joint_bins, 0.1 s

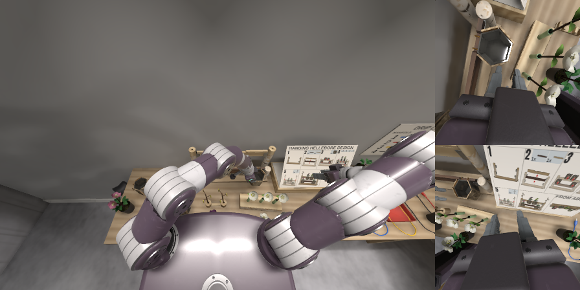R joints 63 42 3 107 -125 -37 51, 350 -511 1154, 47 16 -87, 32 -95 0, 40. L joints -45 46 47 55 42 18 -78, 396 -207 1014, 8 -37 -93, -99 -11 -4, 26. Torso joints 942. Base. Head 0 52. Camera 18 -4 1811, 62 0 -79, 0 -100 0

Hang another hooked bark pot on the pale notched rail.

128 128 128 128 128 128 128 109 133 120 127 142 122 128 141 102 128 128 128 128 128 128
